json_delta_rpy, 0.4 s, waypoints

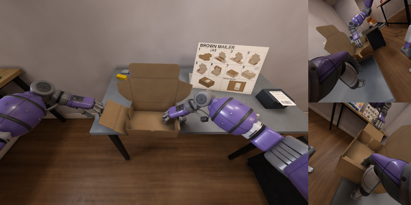R 453 -111 838, 1 -3 -100, 13 99 -3, 76, tips 14 1 124, 21 92 125, 4 92 125, -13 93 122. L 460 297 901, 3 -18 -98, -15 97 -19, 25, tips 15 -27 124, 21 -67 125, 4 -66 125, -13 -68 121. Base. Head 0 49. Camera 137 0 1370, 66 0 -75, 0 -100 0

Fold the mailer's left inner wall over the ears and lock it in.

{"right": {"position": {"x": -1.9, "y": -1.2, "z": -7.5}, "rotation": {"roll": -1.2, "pitch": 0.7, "yaw": 0.1}, "grip": 0.82, "thumb": {"thumb_x": 0.1, "thumb_y": 0.1, "thumb_z": 0.0}, "index": {"index_x": 0.0, "index_y": 0.2, "index_z": 0.0}, "middle": {"middle_x": -0.6, "middle_y": 5.7, "middle_z": 1.3}, "ring": {"ring_x": -0.2, "ring_y": 0.2, "ring_z": 0.0}}, "left": {"position": {"x": -0.9, "y": -44.0, "z": 32.9}, "rotation": {"roll": 0.7, "pitch": 0.0, "yaw": -0.7}, "grip": 0.27, "thumb": {"thumb_x": 0.1, "thumb_y": 0.3, "thumb_z": 0.0}, "index": {"index_x": 0.0, "index_y": -0.2, "index_z": 0.0}, "middle": {"middle_x": 0.0, "middle_y": -1.3, "middle_z": 0.3}, "ring": {"ring_x": 0.0, "ring_y": -0.5, "ring_z": 0.0}}}
